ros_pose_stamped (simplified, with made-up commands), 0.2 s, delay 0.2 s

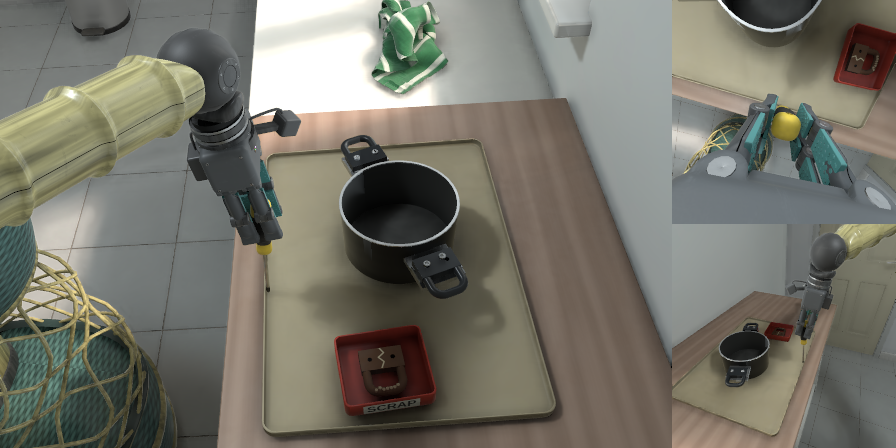R 623 -65 154, 15 3 -99, 20 -98 0, 28. Camera 845 -688 836, -13 67 -73, 99 14 -5
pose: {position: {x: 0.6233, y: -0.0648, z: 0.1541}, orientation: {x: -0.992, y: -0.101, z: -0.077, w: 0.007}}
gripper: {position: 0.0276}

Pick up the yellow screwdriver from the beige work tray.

pose: {position: {x: 0.6142, y: -0.0672, z: 0.1513}, orientation: {x: -0.995, y: -0.102, z: -0.003, w: -0.002}}
gripper: {position: 0.0228}
